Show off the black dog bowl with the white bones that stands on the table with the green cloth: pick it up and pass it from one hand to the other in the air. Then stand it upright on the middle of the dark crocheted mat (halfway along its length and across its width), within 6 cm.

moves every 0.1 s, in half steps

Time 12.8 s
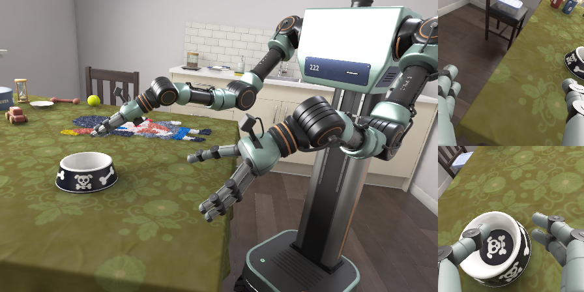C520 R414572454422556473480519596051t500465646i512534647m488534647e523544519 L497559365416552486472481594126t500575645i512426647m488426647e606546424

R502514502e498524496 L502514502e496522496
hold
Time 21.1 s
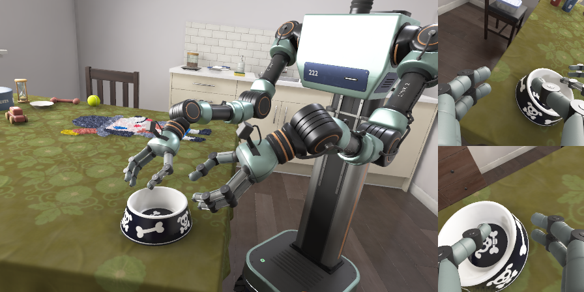C520 R460580405468558425414516549051t500465645i512533646m488534646e536548505 L497561366416552486473481594051t500535645i512467646m488467646e605549424

R501394528 L473520537
R497398532 L459534552
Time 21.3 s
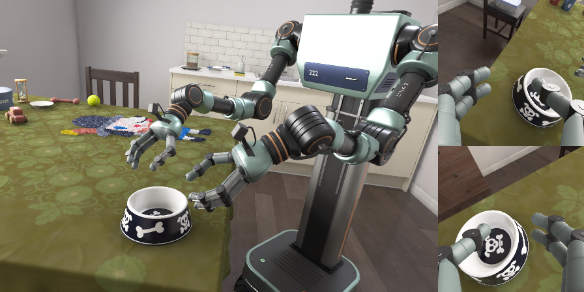C520 R461569407468558425415517549051t500465645i512533646m488534646e536549506 L494564369416552486473481594051t500535645i512467646m488467646e604550427

R493394535498500500500 L451544561
R493394535 L457550554
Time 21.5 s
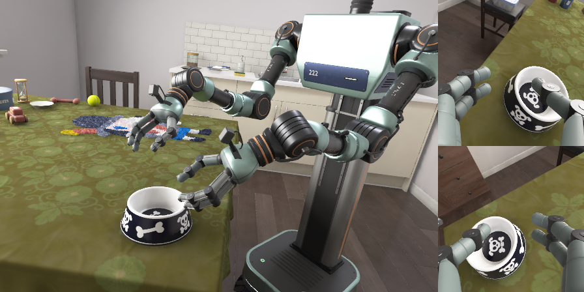C520 R460561410468557425415517549051t500465645i512533646m488534646e535548507 L490567373416552486473481594051t500535645i512466646m488466646e601550431

R495400533498500498500 L471546539
R498416526498500498500 L488528519
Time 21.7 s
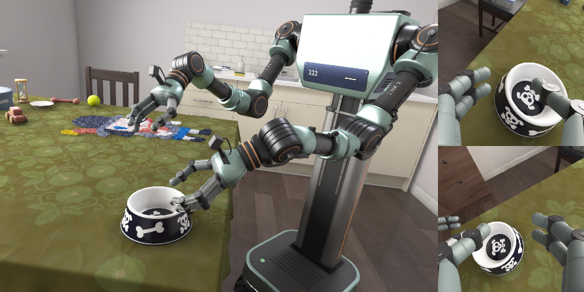C520 R459550414468557424415518549051t500465645i512533646m488534646e532547507 L485573379416552486473481594051t500535645i512466646m488466646e599549434

R500434518
R501464510
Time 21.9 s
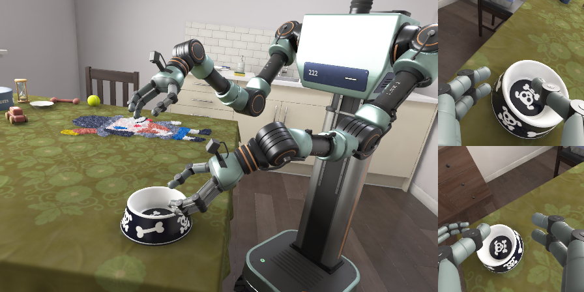C520 R459540417468556424415519549051t500465645i512533646m488534646e530546507 L484575380416552486473481594051t500535645i512466646m488466646e598549435

R500486504
L502498502
